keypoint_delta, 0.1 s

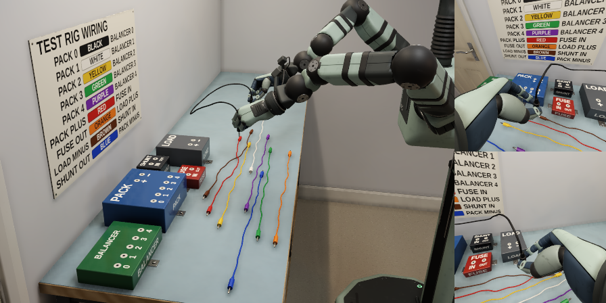R 83 441 1438, -53 73 -43, -62 0 78, 3, tips 13 26 104, 14 46 106, 5 38 54, -9 36 48. L 38 440 1202, -31 72 61, 88 -3 48, 1, tips 12 -30 105, 13 -50 105, 5 -37 55, -8 -35 49. Base. Camera 678, 0 40 92, 100 -1 0

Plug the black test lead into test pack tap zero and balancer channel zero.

R481500471493496501499496494t501507498i501492497m500500499r500500499 L481501470494496502502495506t501494498i501505498m500500501r500500500 B500500500
